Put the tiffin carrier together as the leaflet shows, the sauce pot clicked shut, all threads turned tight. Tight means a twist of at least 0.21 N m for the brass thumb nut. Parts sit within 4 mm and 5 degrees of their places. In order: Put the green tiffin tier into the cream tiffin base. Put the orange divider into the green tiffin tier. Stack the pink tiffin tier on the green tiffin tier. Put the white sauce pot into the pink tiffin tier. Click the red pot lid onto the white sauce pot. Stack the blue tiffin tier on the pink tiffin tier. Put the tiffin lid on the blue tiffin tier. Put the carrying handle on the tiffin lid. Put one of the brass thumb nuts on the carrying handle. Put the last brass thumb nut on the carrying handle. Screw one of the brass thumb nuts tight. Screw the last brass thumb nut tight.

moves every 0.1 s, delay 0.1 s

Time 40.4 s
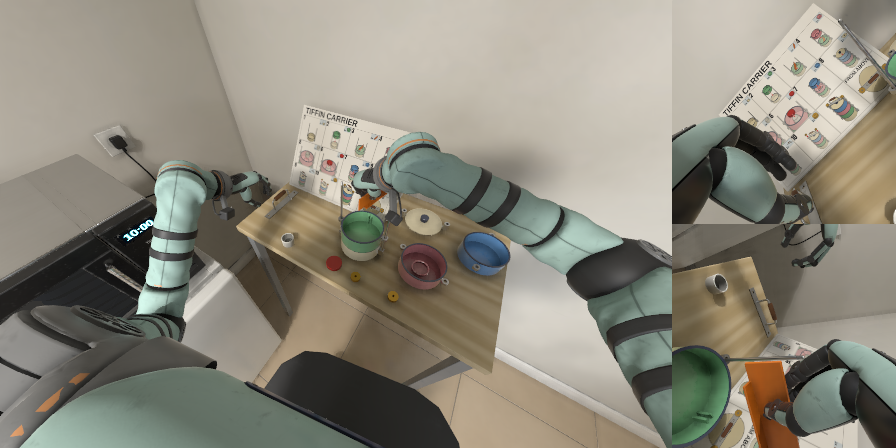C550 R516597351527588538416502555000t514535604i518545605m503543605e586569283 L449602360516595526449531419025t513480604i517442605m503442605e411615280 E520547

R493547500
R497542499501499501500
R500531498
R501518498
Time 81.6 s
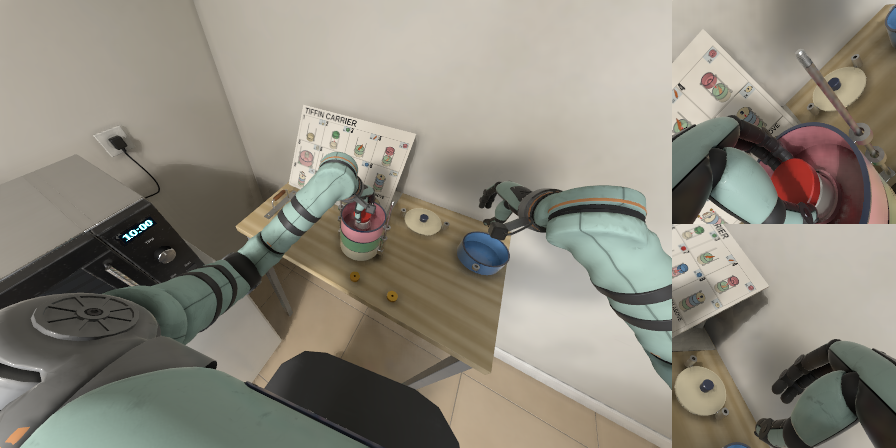C550 R576586330505595530513469594025t513520604i517558605m504558606e615588247 L516612355505600496446500416041t512487604i518434605m504433605e446607307 E520547

L500505499
L500504499
hold
hold
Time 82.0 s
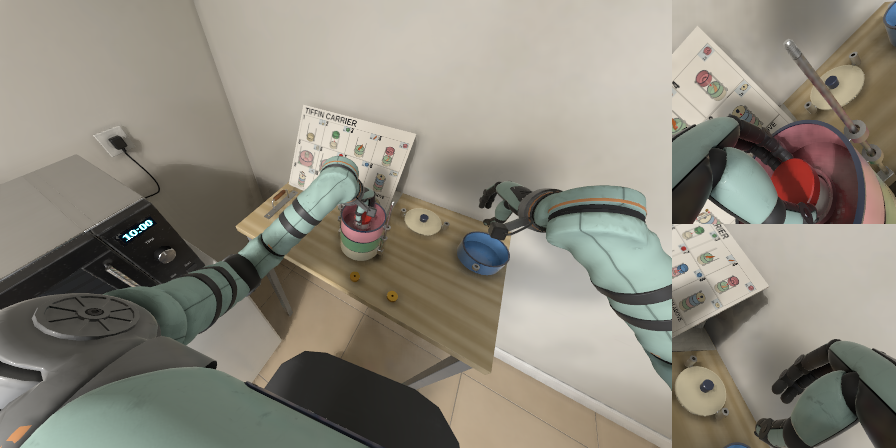C550 R576586330505595530513469594025t513520604i517558605m504558606e615588247 L517614355505600496446500416041t512487604i518434605m504433605e446608306 E520547

L499499499t501484497i500508499m500507498
Lt501476495i500513498m500510498
Lt502475494i499514497
Lt502474493i499515497m500511497
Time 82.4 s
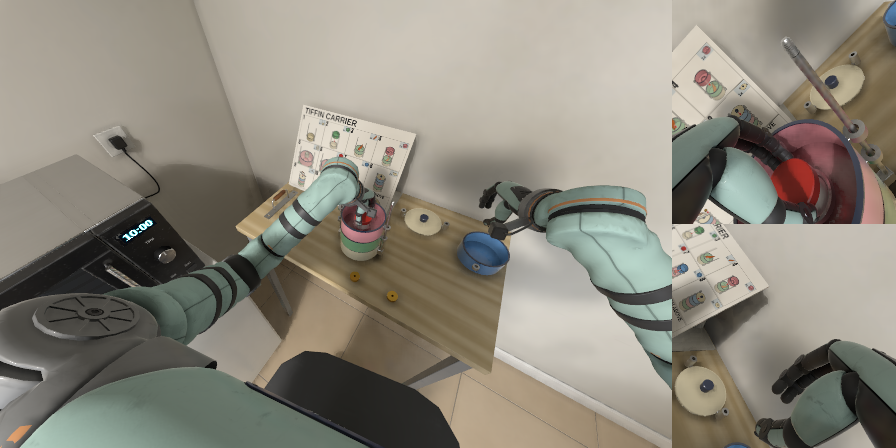C550 R576586330505595530513469594025t513520604i517558605m504558606e615588247 L517614355505600496446500416040t512487604i518435605m503433605e446608306 E520547

hold
hold
L499499499
L499501499
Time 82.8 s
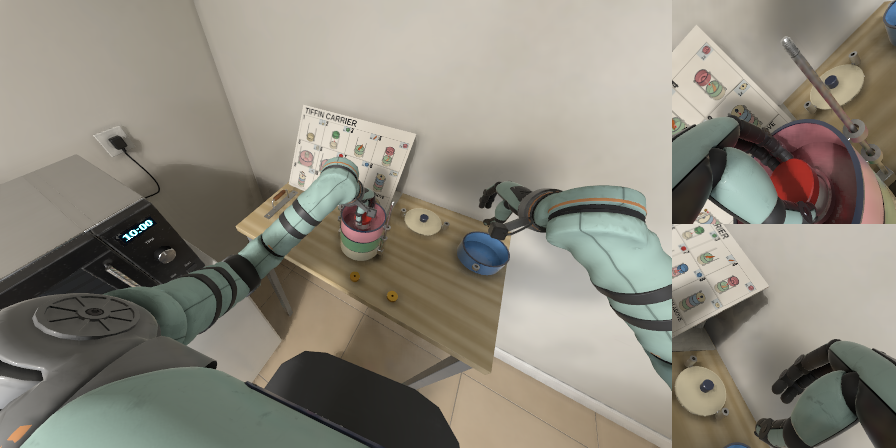C550 R576586330505595530513469594025t513520604i517558605m504558606e615588247 L517614355505600496446500416040t512486604i518435605m503433605e446608306 E520547

L499503499
L499503499
L499503499
L500504499
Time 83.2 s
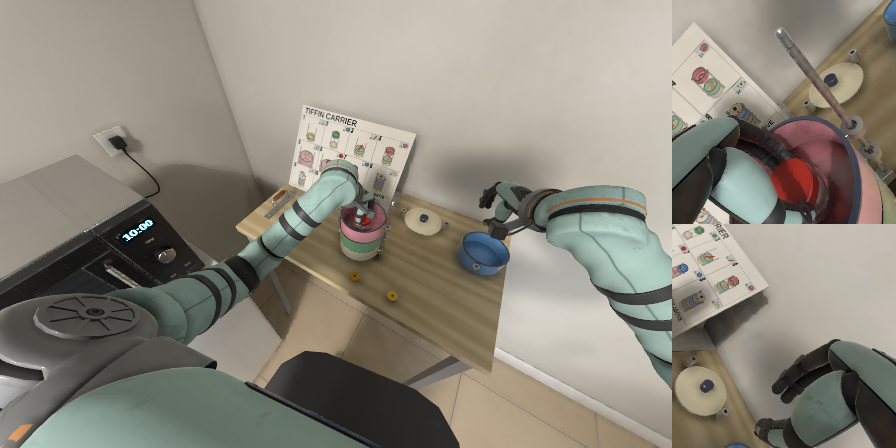C550 R576586330505595530513469594025t513520604i517558605m504558606e615588247 L517616355506600496446500416040t512486604i518435605m503433605e445608306 E520547

L500505499
L499506499
L499506499
hold
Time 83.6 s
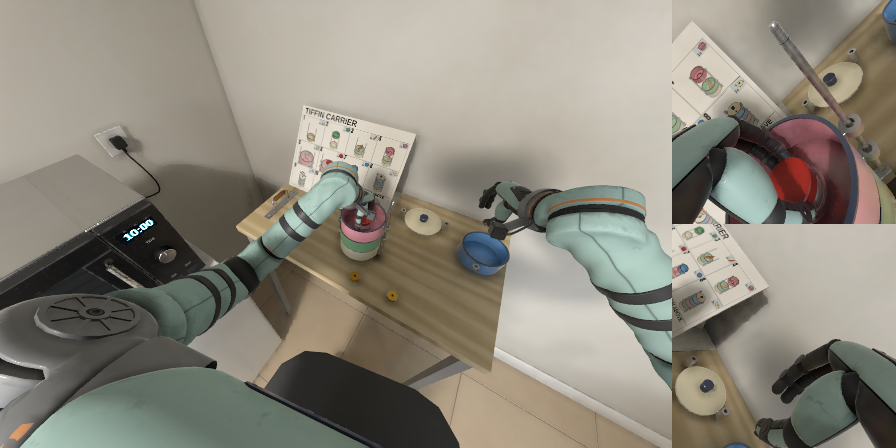C549 R576586330505595530513469594025t513520604i517558605m504558606e615588247 L517617355506600497446500416039t513486604i518435605m503433605e445609306 E520547

hold
L499499500500500500500t501476494m501511498
hold
hold
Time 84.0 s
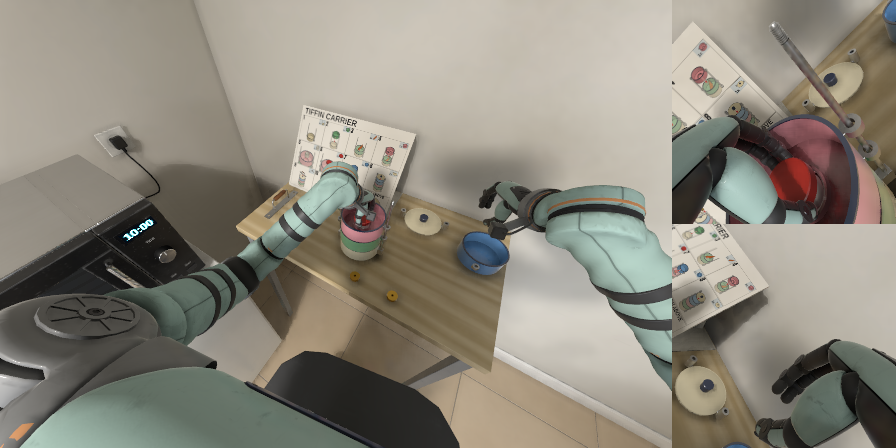C550 R576586330505595530513469594025t513520604i517558605m504558606e615588247 L517616355506600497446501416039t513486604i518435605m503434605e445609306 E520547

hold
L499498499
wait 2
L499499499
Lt500476495i499514498
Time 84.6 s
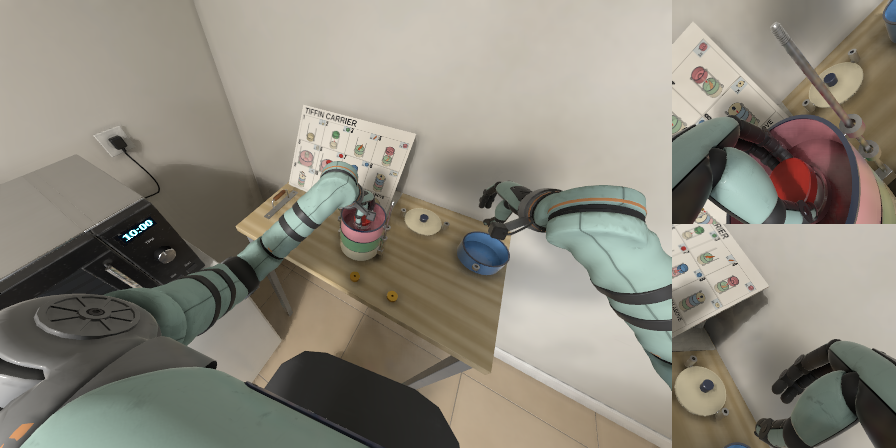C550 R576586330505595530513469594025t513520604i517558605m504558606e615588247 L517616355506600497446500416040t513486604i518435605m503433605e445609305 E520547

Lt500488498i500507499m501505499
Lt501500500i500499500m500500501
Lt501501500m500499500
Lt500501500i500498500m500498500
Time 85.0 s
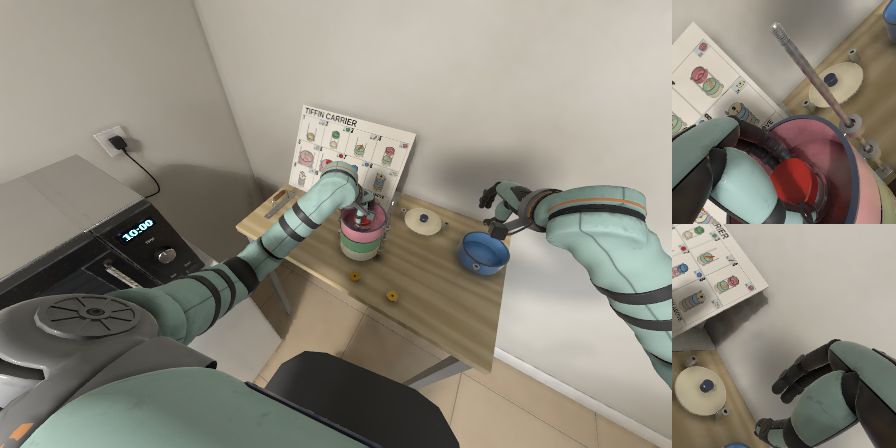C550 R576586330505595530513469594025t513520604i517558605m504558606e615588247 L517616355506600497446500416043t513488604i518434605m503432606e445609305 E520547

Lt500501500i500498500m500498500
Lt500502500i500497500m500497500
Lt500509500i500493500m500493500
Lt500507500i500495500m500495500
Lt500504500m500498500
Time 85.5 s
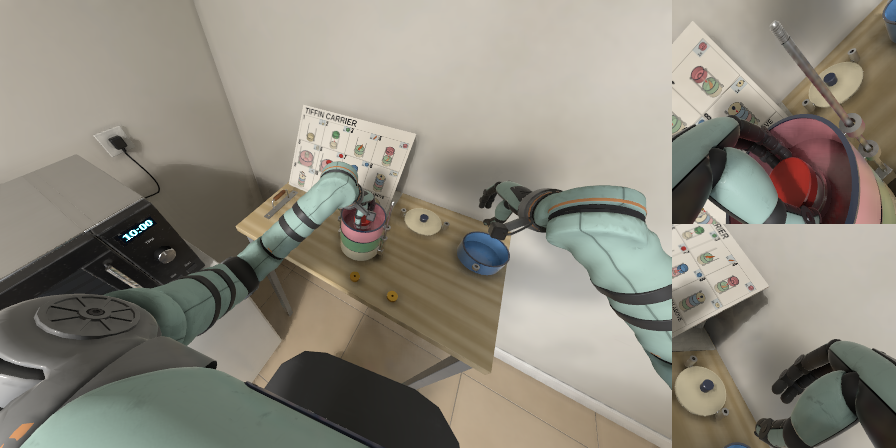C550 R576586330505595530513469594025t513520604i517558605m504558606e615588247 L517616355506600497446500416056t513495604i518427605m503426605e445609305 E520547

Rt500499500i500502500m500501499
R500495499500501500500 L499497499
R500489499500502500500 L499494499
R502486501500506500500 L499483499
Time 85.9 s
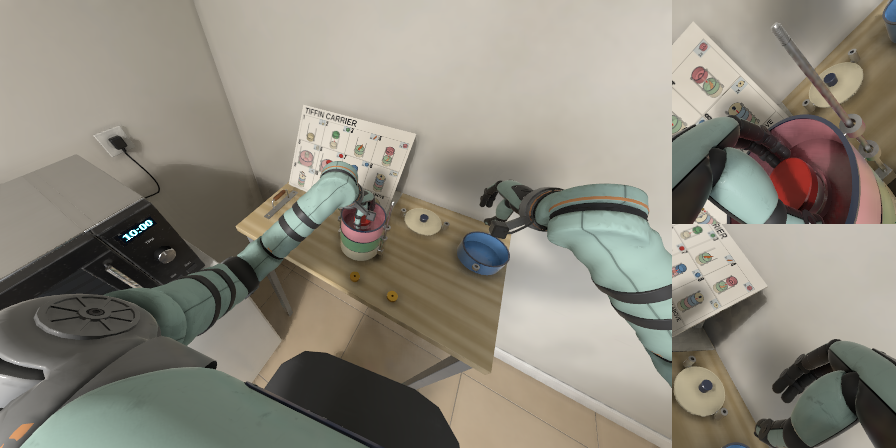C550 R577584330505595530514470594027t513519604i517559605m504559605e615587248 L517615355506600497446500416056t513495604i518427605m503426605e445608306 E520547

R505486502500511500500 L499468499
R507490504500515500500 L497457500
R509494505501517500500 L493452501501500499500
R511498505501517499500 L483454504503500499500
